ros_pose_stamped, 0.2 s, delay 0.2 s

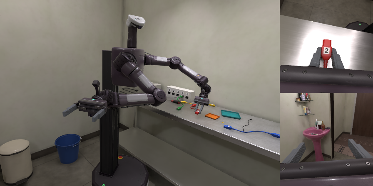R 83 -688 256, 2 -100 -7, -100 -2 2, 110. L 595 133 51, -24 -57 -79, -92 39 0, 25. Base. Camera 427 -1176 506, -23 94 -26, 97 25 6
right_pose: {position: {x: 0.0827, y: -0.6882, z: 0.2564}, orientation: {x: 0.529, y: -0.506, z: 0.482, w: 0.482}}
right_gripper: {position: 0.1100}
left_pose: {position: {x: 0.5953, y: 0.1327, z: 0.0513}, orientation: {x: 0.522, y: -0.788, z: 0.179, w: 0.272}}
left_gripper: {position: 0.0247}
base: {forward: 0.0000, left: 0.0000, turn_left: 0.000}

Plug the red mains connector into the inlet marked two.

right_pose: {position: {x: 0.0825, y: -0.6882, z: 0.2564}, orientation: {x: 0.529, y: -0.506, z: 0.483, w: 0.482}}
left_pose: {position: {x: 0.5969, y: 0.1364, z: 0.0746}, orientation: {x: 0.523, y: -0.788, z: 0.179, w: 0.271}}
left_gripper: {position: 0.0000}
base: {forward: 0.0000, left: -0.0001, turn_left: 0.000}
